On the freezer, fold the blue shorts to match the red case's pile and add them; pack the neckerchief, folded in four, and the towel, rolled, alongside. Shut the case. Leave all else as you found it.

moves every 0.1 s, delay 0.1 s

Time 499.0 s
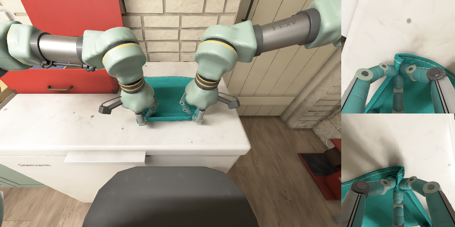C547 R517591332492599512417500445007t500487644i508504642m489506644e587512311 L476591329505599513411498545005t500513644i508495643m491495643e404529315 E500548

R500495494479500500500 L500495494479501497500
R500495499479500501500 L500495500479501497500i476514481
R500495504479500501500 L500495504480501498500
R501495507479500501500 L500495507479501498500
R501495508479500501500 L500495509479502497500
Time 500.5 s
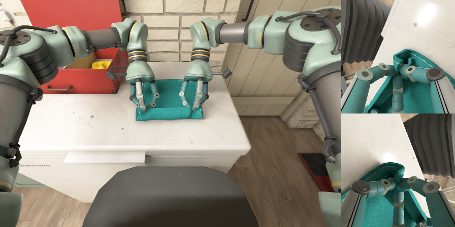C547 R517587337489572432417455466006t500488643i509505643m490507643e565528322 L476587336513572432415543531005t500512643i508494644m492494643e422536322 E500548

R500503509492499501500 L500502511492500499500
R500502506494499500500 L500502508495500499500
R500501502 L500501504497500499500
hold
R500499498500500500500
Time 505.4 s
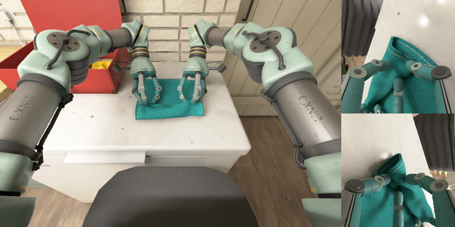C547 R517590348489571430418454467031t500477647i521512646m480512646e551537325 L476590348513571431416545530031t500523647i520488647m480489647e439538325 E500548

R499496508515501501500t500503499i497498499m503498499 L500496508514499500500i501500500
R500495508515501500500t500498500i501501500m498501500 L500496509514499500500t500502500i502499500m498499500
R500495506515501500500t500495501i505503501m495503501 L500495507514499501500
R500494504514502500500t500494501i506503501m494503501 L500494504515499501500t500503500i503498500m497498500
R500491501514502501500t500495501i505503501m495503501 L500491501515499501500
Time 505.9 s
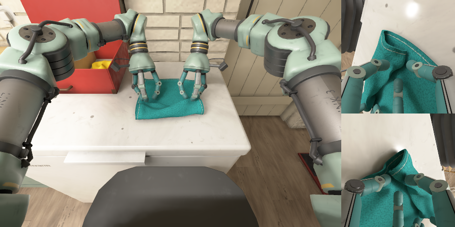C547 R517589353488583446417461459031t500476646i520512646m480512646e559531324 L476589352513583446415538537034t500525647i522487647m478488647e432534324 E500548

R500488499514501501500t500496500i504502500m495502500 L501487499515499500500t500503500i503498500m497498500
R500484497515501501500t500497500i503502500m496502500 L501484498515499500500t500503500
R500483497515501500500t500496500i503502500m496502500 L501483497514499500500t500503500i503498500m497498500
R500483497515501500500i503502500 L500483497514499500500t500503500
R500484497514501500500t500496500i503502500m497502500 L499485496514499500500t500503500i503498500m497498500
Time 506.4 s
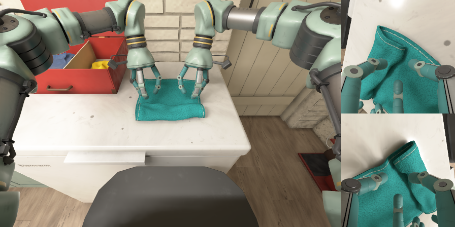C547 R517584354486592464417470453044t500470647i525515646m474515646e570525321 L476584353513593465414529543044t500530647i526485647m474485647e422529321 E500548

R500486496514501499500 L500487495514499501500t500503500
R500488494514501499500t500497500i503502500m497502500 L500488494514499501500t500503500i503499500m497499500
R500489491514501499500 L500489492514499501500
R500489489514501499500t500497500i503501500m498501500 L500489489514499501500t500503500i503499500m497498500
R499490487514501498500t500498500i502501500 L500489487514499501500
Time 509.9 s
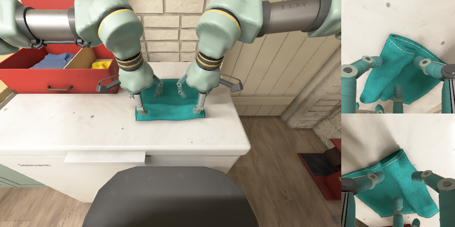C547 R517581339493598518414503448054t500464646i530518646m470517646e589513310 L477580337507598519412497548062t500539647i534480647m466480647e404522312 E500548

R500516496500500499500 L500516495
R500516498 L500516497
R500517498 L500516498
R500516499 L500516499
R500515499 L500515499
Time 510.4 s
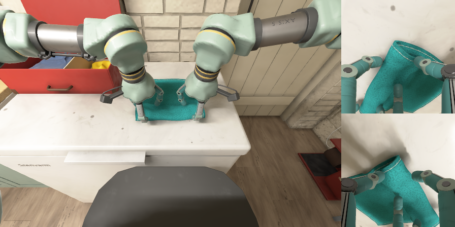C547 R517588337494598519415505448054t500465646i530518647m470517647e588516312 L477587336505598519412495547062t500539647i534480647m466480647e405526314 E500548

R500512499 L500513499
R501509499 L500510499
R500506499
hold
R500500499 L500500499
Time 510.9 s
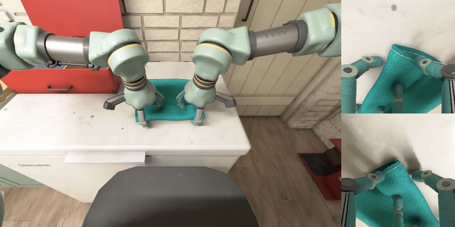C547 R517593337494598519415505448054t500465646i530518647m470517647e588519313 L477593336505598519412495548062t500539647i534480647m466480647e405529315 E500548

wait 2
Rm500500499 Li501500499m500500499
Ri500500499
Rt500499500
Rt500502500i496498499m504498500 Lt500496499i496502499m504502499
R500500499501500500500t500508498i489493497m511494497 L500499499501500500500t500490497i488507497m512507497
Rt500517495i479488492m521488492 Lt500482494i478513492m522513492
Rt500525490i470483484m530483484 L500499498t500474490i469518485m531518485
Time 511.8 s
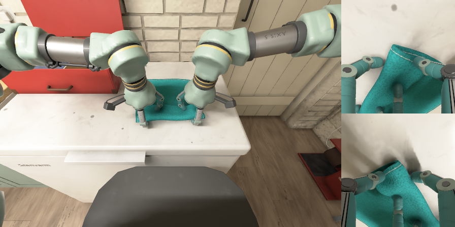C547 R517593337494598519415505448047t500467646i527515646m473516646e588520314 L477593336505598519412495548055t500535646i530483645m469482645e405530315 E500548

R500499498501500500500t500522491i475486486m526485486 L500499498501500500500t500478492i474515487m526515487
R500499498502500500500t500512496i488493494m513492494 L500499498502500500500t500488497i488507495m513507495
Rt500504500i496498500m505497500 L500499498t500499503i498501502m503501502
R501499498503500500500t500501501i499499502m501499502 L500499498503500500500t500502504i501499504m500499503
R501499498503500500500t500501501i500500502m500500502 L500499498503500500500t500503503i502499503m499498503
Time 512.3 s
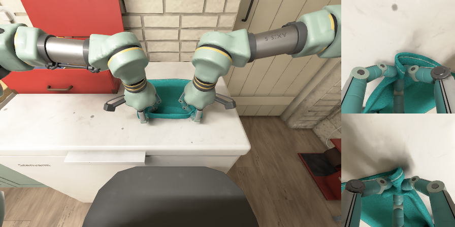C547 R517593337494598521415506448011t500483642i510506640m489506640e588519314 L477593336505598521412494547008t500514641i510495639m490495639e405529315 E500548

R500499499504500500500t500501501i501500502m499500502 L500499498503500500500t500506502i506496504m495496503
R500500498504501500500 L500499498504500500500t500518504i503498504m498498504
R500500498504500500500t500500501i501500502m499501502 L500499497504500500500t500515501i475514495m525514495
R500500498504500500500t500504499i496498499m503498499 L500499497505500500500t500509500i476514495m524514495
R500499498505500500500t500506498i493496497m506496497 L500499498505499500500t500499500i490505499m510505499
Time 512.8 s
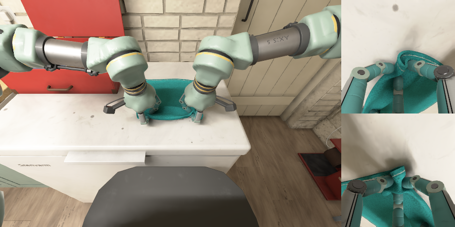C547 R517593337494596526414508449015t500482645i512507643m488507643e588519313 L477593335505597525412492547020t500528646i511494645m489494645e405529315 E500548

R500500499505500500500t500512495i487492493m513492493 L499500497505500501500t500491502i504493499m497493499
R500500498506500500500t500513494i485491491m515491491 L499501498505500501500
R500500498506500500500t500519490i478487484m523486484 L500500497506500500500t500490501
R500499498507500500500 L500500497506500500500t500501499i491504498m510504497
R500500498507501500500t500520488i477486482m524486482 L500500497507500500500t500498497i484509494m517509493
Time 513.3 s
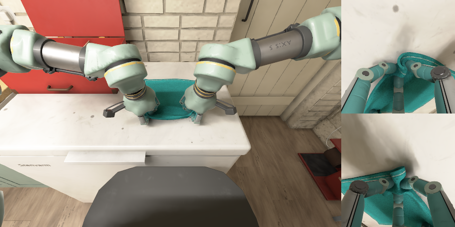C547 R517593337494594533414512450009t500486644i509506643m490506643e588518313 L477593335504594533412488546017t500522647i512494646m488493647e405528315 E500548

R500500497508501500500t500520488i476486482m524486481 L500500497507500500500t500493495i478512489m523513489
R500501497508500500500 L500500497508499500500t500484492i472514481m530515480
R501500498508500500500t500520488 L500501497508499500500t500481490i467515473m535516472
R501500498507500500500 L499501498507499501500t500481490i466515472m537516470
L499501498505500501500i466515471
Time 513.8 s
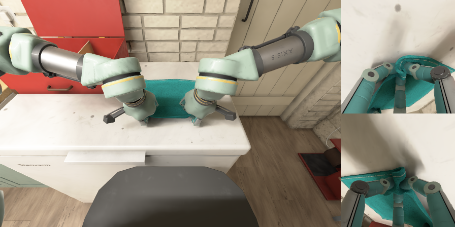C547 R517593337494590543414517452008t500486644i509505643m490506643e587518313 L477593334505590542412484544008t500518644i508500646m490500647e406528315 E500548

R500500499503500500500 L499500498504500501500t500482490
hold
hold
Li465515471
hold
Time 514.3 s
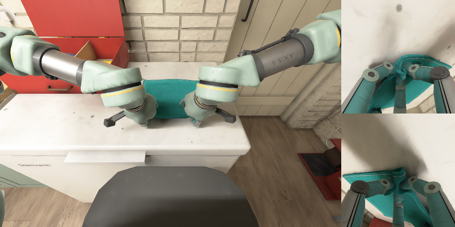C547 R517593337494588547414519453008t500487644i509505642m490506643e586518314 L477593334504588547412481543007t500517644i508501646m490500647e407527316 E500548

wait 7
R501498498497500500500 L499498498497499500500
R501495496494500500500e504497497 L499496496494500500500
R501492494490500500500m525485481e506496496 L498493494490500500500
R501490491487500500500e507495495 L498491492486500501500
R501490489484500501500t500520488 L499490490483500500500
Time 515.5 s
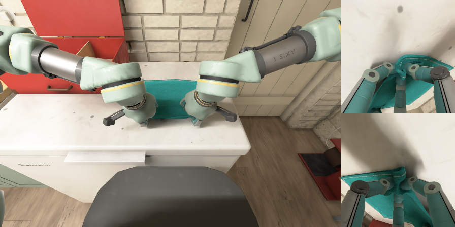C547 R517593336494590542414517452008t500487644i509505643m490507643e587517313 L477593333504590543412483544007t500517644i508501647m490500647e406527315 E500548

R501491487481499501500 L499491488481500500500
R501492486479499501500 L499492486480500499500
R500493486479499501500 L499493485479500499500e496502499
R500494486478499501500i476485481 L499494486478501499500
R500494487478499501500 L499495488478501499500
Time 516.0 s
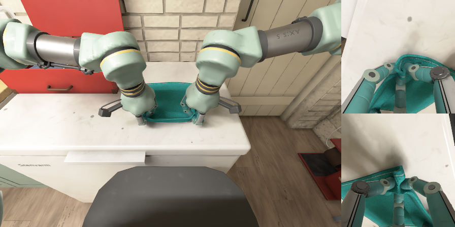C547 R517590330493598518414503448007t500487644i509506643m490507643e589517312 L477590328505598519412495547007t500517644i508501647m490500647e404527314 E500548

R501495491478499501500 L499495492478501498500
R501494495478499501500t500520488 L499495495478500498500
R500494499478499502500 L499494499478500498500
R500494500478499502500 L500494500478501498500
R500494501478499502500 L500494501478501497500
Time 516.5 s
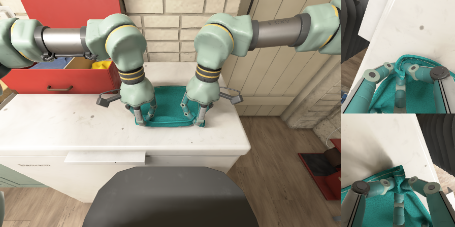C547 R517589326492599488415487449007t500488644i509506643m490507644e589520313 L477588324507599489413512547007t500517643i508501647m490500647e405530315 E500548

R501494501478499502500 L500494501478501497500
R500494501479499502500 L499495501478501498500
R500494501479499502500 L499495502478501498500
R500495501479499502500 L499496502478501498500
R500496501478499502500 L500496502478501498500
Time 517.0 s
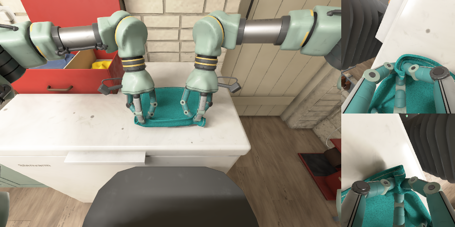C547 R517587326490591459416470455007t500488643i509506644m491508644e584524317 L477587324510591459414528542007t500517643i508501647m491500647e408533317 E500548

R500497502478499502500 L500497503479501498500
R501498504478500502500 L500498505479501498500
R500498506479500502500i475484480 L499499507478501498500
R500498508479500502500 L499499509478502498500
R500498510479500502500m525483480 L499499510479502498500
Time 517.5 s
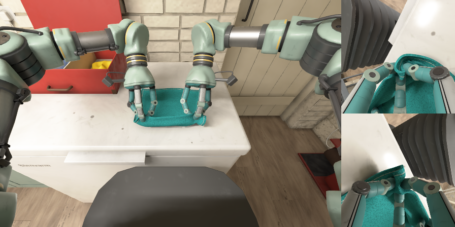C547 R517586327489574433417456465007t500488643i509507644m491508644e576530321 L477585325512574434415542532006t500516643i508501647m491500647e415536320 E500548

R500499510480500502500i475484479 L500499511480502498500
R500499511485500501500 L500500512485501499500
R500500512491500501500 L501500513491500499500
R500500512495500501500 L500500513495500500500
R500501512497500501500 L500501512
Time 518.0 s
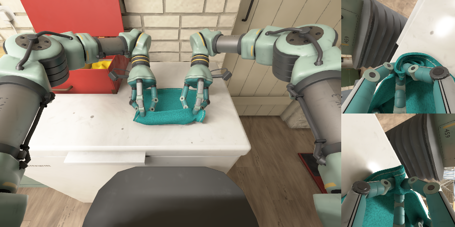C547 R517585331488555417418448477007t500488643i509507644m491508644e564535324 L477585330511555417417551522006t500516643i508500647m491500647e428538324 E500548

R500501510 L500501511498500500500
R500501508499500500500 L500501509
R500500504
hold
hold
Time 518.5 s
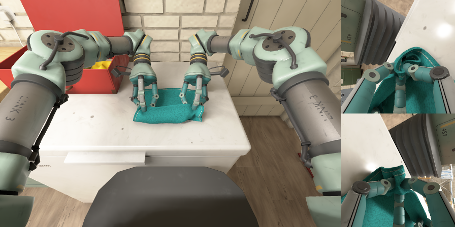C547 R517586336488552416418448479007t500488643i509506644m491508644e556537325 L477586335512552415417551520006t500516643i508501647m491500647e436538325 E500548

L499499497
hold
hold
hold
R501501496 L500500497
R501503496 L500501497
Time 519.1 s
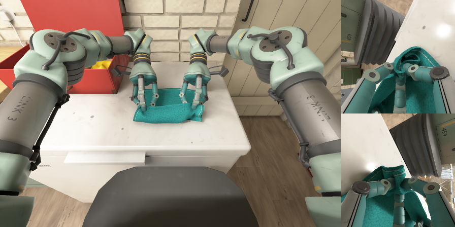C547 R517586337488552416418447479007t500488643i509506644m491508644e556537325 L477586336512552416417551520006t500516643i508501647m491500647e437538325 E500548

R501506497 L500503498
R501507498 L500504499
R501506499 L500503500501500500500
R501504501502500500500 L499502502
R500502503503500500500 L499502504502500500500e517498500
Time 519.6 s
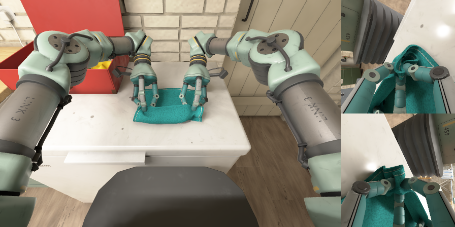C547 R517588337488552416418447479007t500488643i509506644m491508644e555538325 L477587337512552416417551521006t500516643i508501647m491500647e438539325 E500548

R500500505504500500500 L499501506503500500500e522495500
R500500506505500500500 L500500506504500500500e520496500
R501500506505500500500 L500500506505500500500
R501501506505500500500 L500501505505500500500
R501501505504500500500 L499502504506500500500
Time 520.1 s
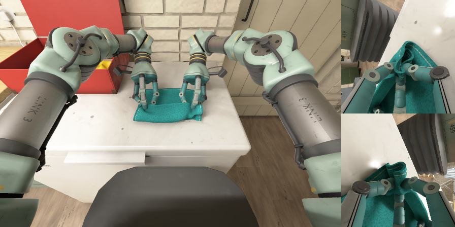C547 R517589341488557419418449476007t500488643i509506644m491508644e552538326 L477588340512556418417551522006t500516643i508501647m491500647e444537325 E500548

R500500503504500500500 L499502503505500500500
R500500501 L499502501504500500500
R500500499
hold
hold
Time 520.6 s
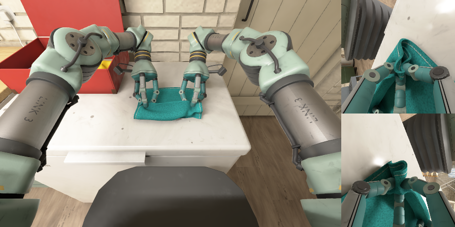C547 R517590344488560421417450474007t500488643i509506644m491508644e550539326 L477589343512561421417549525006t500516643i508501647m491500647e445537325 E500548

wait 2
Rt500512493i483489487m517488487 Lt500489494i475510480m527510480
R501498496t500499500i499498498m502497498 Lt500499500i495498494m506498494
Rt500489503i511505502m490503502 Lt500507503i511489499m490489499
Rt500488503i513506503m488505503 Lt500508504i513488499m488488499
R500499495t500489503i513506503m487505503 Lt500509504i514488500m487489500
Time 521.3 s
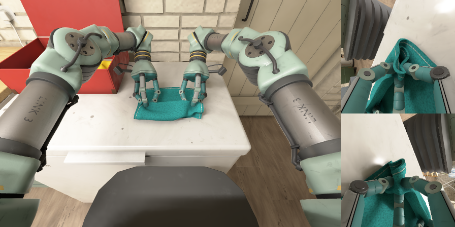C547 R517589344488560421417450474017t500482645i513508645m487509645e550539326 L477589343512561421417549525014t500519645i512495646m488494645e445537325 E500548

Rt500495501i506503501m493503502 Lt500504502i508494501m492494501
Rt500499500i501501500m498501500 Lt500501500i502499501m498499501
Rm501500500
Rt500501500 Lt500495498i497502499m502502499
R500498495t500501500 Lt500492497i493504497m506504497
Lt500493498i495503497
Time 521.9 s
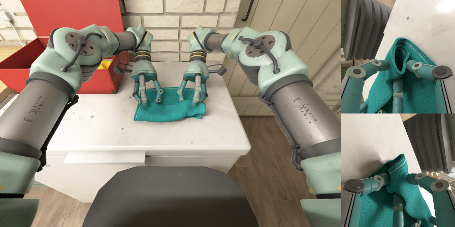C547 R517589344488560421418450474034t500475647i521513647m478513647e550539326 L477589343512561421417549525032t500524647i521488647m479488646e445537325 E500548

R500497496 L500499496t500497499i497502499m503502499
R500498497 L500499497t500500501i501500501m500500501
R500498499501501500500 L500499499501500500500i502499501m498499501
R500499500503500500500 L500499500502500500500t500501501i502499501
R501499500505501500500 L500499501505500500500m498499501
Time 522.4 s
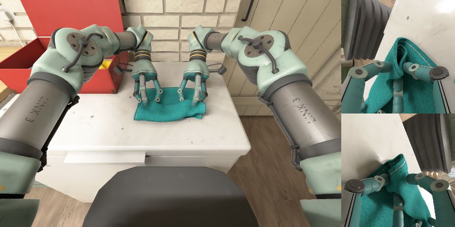C547 R517589344488561421417450474033t500476647i521512647m479512647e549538325 L477589344512561422417549526023t500518645i517490645m483490645e446537325 E500548

R501499502508500500500 L499499502508500500500i501499501
R501499504510501500500 L499499504511499500500i501499501m499499501
R500499506513501500500 L499498506513499500500
R500499508514501500500t500499500 L500498508514499500500
R500498510515501500500 L500498510515499500500t500502501i501499500m499499500
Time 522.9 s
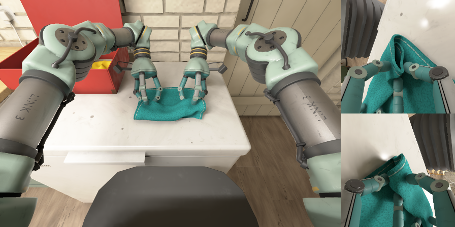C547 R517589347488569428417453469033t500476647i521512647m479512647e553536325 L477589347512569429417546530026t500519646i519489646m481489646e442535325 E500548

R500497511515501500500t500498500i501500500m499500500 L500498511515499500500t500505501i502499500m498499500
R500497511515501500500 L500497511515498500500t500507501i503498501m497498501
R500497509515502500500t500497500i503501500m497501500 L500497509515498500500t500506500i503498500
R500495505516502500500t500498500 L500495505515499500500t500505500i503498500m497498500
R500491502516501500500t500497500i503502500m497502500 L500492502515499500500i503498500m497498500
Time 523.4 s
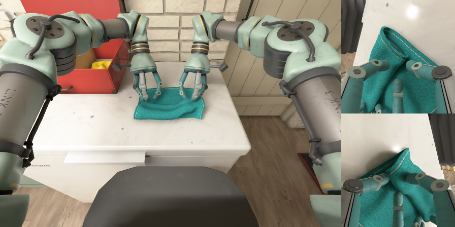C547 R517589353487582444417460461036t500474647i522513647m478513647e560532324 L477589352513582445416538538034t500525647i522487647m478487647e435530323 E500548

R500486499516501500500i503502500m497502500 L500486500516499500500t500504500i504498500m496498500
R500482498515501500500t500497500i503502500m497502500 L500482498516499500500t500504500m496498500
R500480498515501500500t500497500i503502500m497502500 L500480498516499500500t500504500i503498500m496498500
R500481498515501500500t500497500m497502500 L500480497515499500500t500503500i503498500m497498500
R500482496515501500500t500497500i503502500m497502500 L500482496515499500500t500503500i503498500m497498500
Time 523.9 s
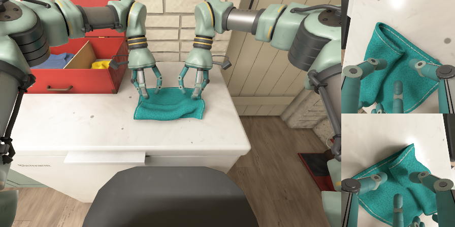C547 R517585354486592464416470455045t500469647i527515647m473515647e571526321 L477585354513593464415529544045t500531647i526485647m474485647e425523320 E500548

R500485495515501499500t500497500m497502500 L500485494514499501500t500504500i504498500m497498500
R499486492515501499500t500497500i503502500 L500487492515499501500t500503500
R499487489515501498500t500497500i503502500m498501500 L500487489515499501500t500503500i503498500m497498500
R499488486515501498500t500497500m498501500 L500488485515499501500t500502500
R499488483515501498500t500497500i503501500m497502500 L500488483515499502500t500503500i503498500m497498500
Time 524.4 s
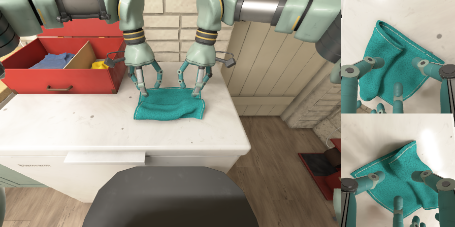C547 R517579353487598485415481451054t500465647i530518647m470517647e579520317 L477579352512598485414518548055t500536647i531482647m470482647e416516315 E500548

R499489480514501498500t500497500i502501500 L500489480515499502500
R499490479514501498500t500497500i503501500m497502500 L500490478515500501500t500503500i503499500m497499500
R499492478514501498500i502501500 L499492477514500501500i502499500m498499500
R498493478513500499500t500498500i502502500m498501500 L499492477513500501500t500502500i502499500m498499500
R499494480511500499500 L499494480510499501500
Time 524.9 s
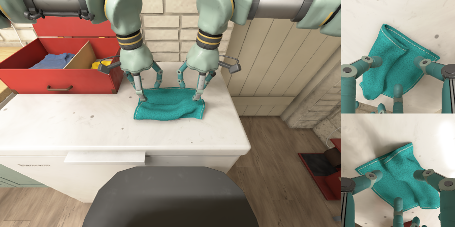C547 R517575346490599506414494450062t500461647i534519647m466520647e586514312 L477575346510599506413505550063t500539647i534480647m466480647e409510309 E500548

R499495484508500499500 L500495483508499501500t500501500
R500497490
R500498494i501500500 L500498494
R500499497501500500500 L500499498501500500500
hold
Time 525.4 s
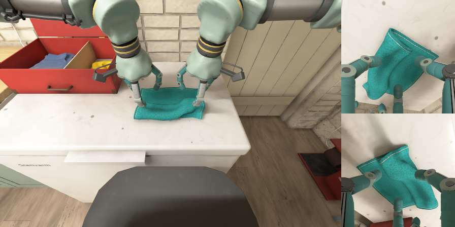C547 R516574341491598517414501449065t500459647i535521647m465520647e588512310 L476574340509598517413499549065t500541647i535480647m465480647e406507306 E500548

hold
hold
R501498503t500509500i492496500m508495500 L499499503t500491500i493504500m507504500
R503499509499500500500t500513500i489494500m511494500 L498499508499500500500t500488500i490506500m511506500
R505500515498500499500t500513500i489494500m511494500 L497500515498500501500t500488500i489506500m511506500
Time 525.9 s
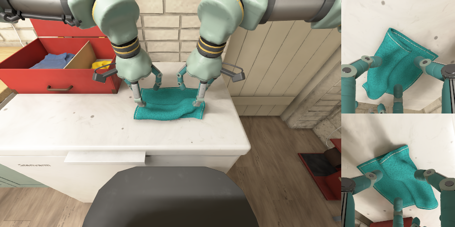C547 R516574341491598517414501449058t500464647i532519647m468518647e589512310 L476574341509598518413499549058t500536647i532481647m468481647e406507306 E500548

R506502520497500499500t500504499i495497499m505497499 L496501520497500501500t500497499i495503499m505503499
R506503523497500499500t500512496i485491494m516491494 L496502522497500501500t500488496i485509494m515509494
R507504524496500499500t500504498i496497498m505497498 L496504523496500501500t500497499i496502499m504502499
R506505523496500499500t500510497i489493496m511493495 L496505523496500501500t500489497i487507495m513508495
R506506522496500499500t500496502i505503503m494503503 L496507522496500501500t500503502i504498503m495497503
